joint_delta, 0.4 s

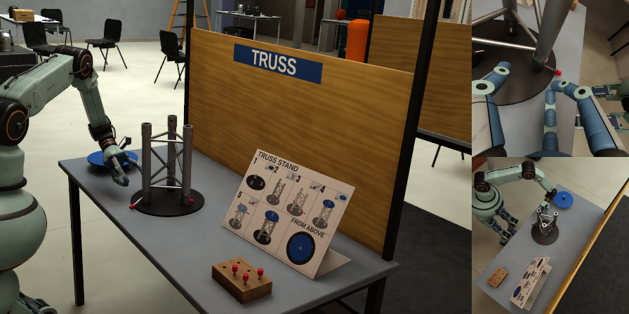R joints -29 60 83 -47 80 -104, 427 72 791, -12 -83 -54, -97 21 -11, 47, tips 0 -75 147, 9 5 147, -9 5 147. Torso joints 258. Base. Camera -548 -1309 1484, 70 63 -33, 68 -73 6

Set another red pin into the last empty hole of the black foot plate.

R444525581357501895499t500500499i500500500m499500500
